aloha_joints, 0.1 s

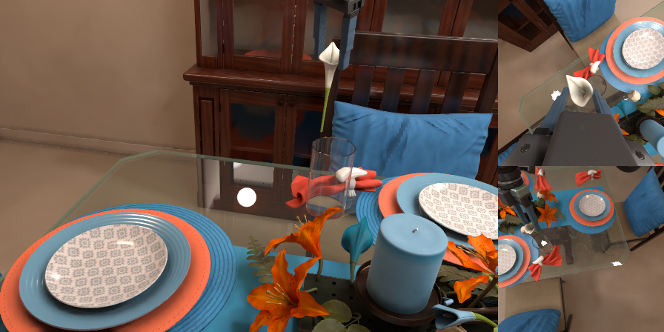R joints 24 77 82 83 -57 -99 -64, 348 -449 1081, 33 -3 -95, -59 -78 -18, 46. Torso joints 729. Camera -381 -446 1262, 85 16 -50, 20 -98 2
[0.411, 1.340, 1.424, 1.450, -0.989, -1.729, -1.111, 0.57, 0.729]

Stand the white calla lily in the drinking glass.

[0.480, 1.366, 1.473, 1.406, -0.933, -1.702, -1.033, 0.56, 0.729]
